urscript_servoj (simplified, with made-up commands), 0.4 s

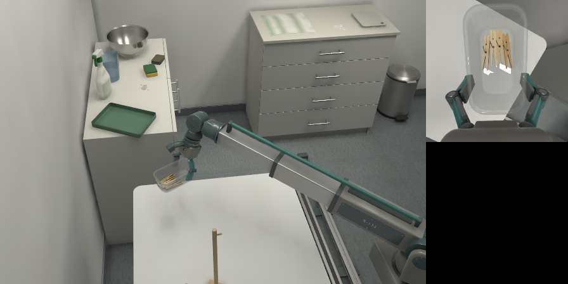R joints 39 99 210 210 21 -91 -67, 796 -508 141, 33 19 -92, 49 -87 0, 89. Torso joints 518. Base. Camera 851 824 1388, -10 -76 -64, -99 14 0
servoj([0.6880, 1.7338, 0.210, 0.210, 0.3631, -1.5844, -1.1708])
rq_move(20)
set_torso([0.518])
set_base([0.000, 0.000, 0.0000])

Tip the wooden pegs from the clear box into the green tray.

servoj([0.6884, 1.7341, 0.210, 0.210, 0.3650, -1.5846, -1.1711])
rq_move(32)
set_base([0.000, -0.059, 0.0286])
